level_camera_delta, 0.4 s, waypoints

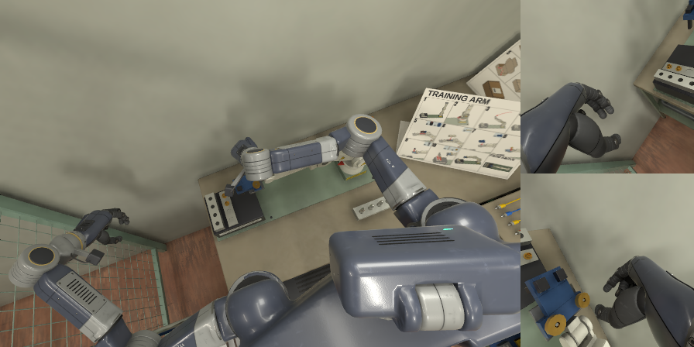R -129 750 372, 18 97 19, -70 -1 72, 13, tips 15 27 125, 15 66 126, 7 44 74, -10 40 66, -21 39 60. L -509 705 147, 1 100 0, -10 0 -100, 34, tips 15 -22 124, 24 -71 125, 6 -71 125, -10 -40 66, -21 -39 60. Base. Camera 1065, -12 91 40, 99 13 0

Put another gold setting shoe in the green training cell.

R636481560500504498499t500501500i500500500m500500500r500500499l500500500 L500500500500500500501t500500500m500500500r500500500l500500500 B500500500
